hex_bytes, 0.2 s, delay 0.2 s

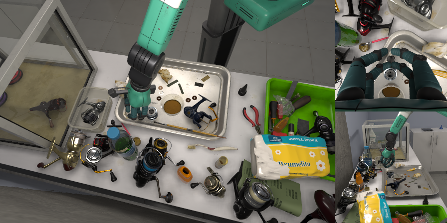R -140 607 298, -30 95 -11, -34 0 94, 4, tips 18 -14 144, 18 7 142, -18 7 142, -18 -7 142. Camera 681, -3 90 44, 100 3 0

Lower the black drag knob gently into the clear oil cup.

800800800800800800D37800800800800800800800800800800800800
